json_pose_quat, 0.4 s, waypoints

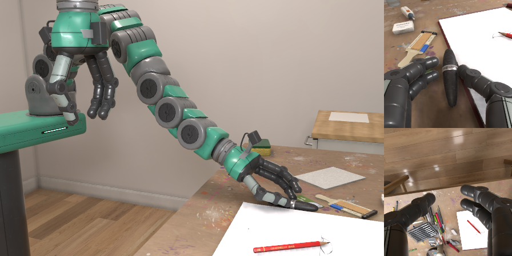R 734 -211 227, 0 0 -100, -11 99 0, 36, tips 0 -27 145, 12 26 146, -12 26 146. L 956 105 27, 90 0 -43, -5 -99 -12, 25, tips 0 22 145, 12 -21 147, -12 -21 147. Camera 1177 -580 319, -54 81 -21, 83 55 -1
{"right": {"position": [0.734, -0.211, 0.227], "rotation": [0.001, -0.053, 0.999, 0.000], "gripper": 0.036, "thumb": [0.000, -0.027, 0.145], "index": [0.012, 0.026, 0.146], "middle": [-0.012, 0.026, 0.146]}, "left": {"position": [0.956, 0.105, 0.027], "rotation": [0.037, -0.845, 0.055, -0.531], "gripper": 0.025, "thumb": [0.000, 0.022, 0.145], "index": [0.012, -0.021, 0.147], "middle": [-0.012, -0.021, 0.147]}}

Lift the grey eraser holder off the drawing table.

{"left": {"position": [0.956, 0.116, 0.016], "rotation": [0.070, -0.839, 0.117, -0.526], "gripper": 0.026, "thumb": [0.000, 0.022, 0.146]}}
